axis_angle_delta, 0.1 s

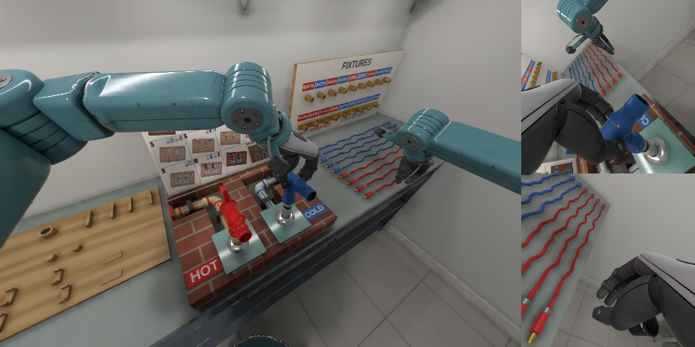R 540 -447 122, 0 0 -100, 28 -96 0, 11, tips 16 34 124, 24 60 125, 7 60 125. L 434 -76 225, 3 3 -100, -50 87 1, 29, tips 15 -24 124, 24 -68 125, 7 -69 125. Base. Head 0 43. Camera 155 0 507, 73 0 -68, 0 -100 0

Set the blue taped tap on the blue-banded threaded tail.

right position: 0.0 0.0 0.0; thumb: 0.0 0.0 0.0; index: 0.0 0.0 0.0; middle: 0.0 -0.1 0.0
left position: 0.0 0.0 -1.1; rotation: 0.00 -1.00 0.00 0.5; gripper: 1.4; thumb: 0.1 -1.5 -0.4; index: -0.1 0.8 -0.2; middle: 0.0 0.8 -0.2
base: 0.0 0.0 0.0
